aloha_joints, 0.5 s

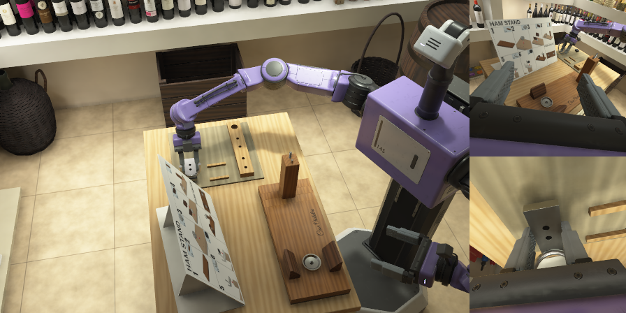R joints 104 52 51 48 -20 -84 -56, 613 -483 37, 15 31 -94, -90 43 0, 40. L joints 150 90 47 112 -6 -59 137, 489 249 341, 39 -90 -19, -92 -40 2, 94. Torso joints 723. Camera 1109 550 1311, -38 -56 -73, -82 57 -1
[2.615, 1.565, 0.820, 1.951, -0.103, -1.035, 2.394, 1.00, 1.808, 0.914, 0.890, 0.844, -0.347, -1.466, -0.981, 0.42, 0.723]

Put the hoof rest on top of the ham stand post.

[2.616, 1.569, 0.821, 1.952, -0.105, -1.037, 2.396, 1.00, 1.888, 0.924, 0.878, 0.862, -0.335, -1.536, -0.927, 0.00, 0.724]
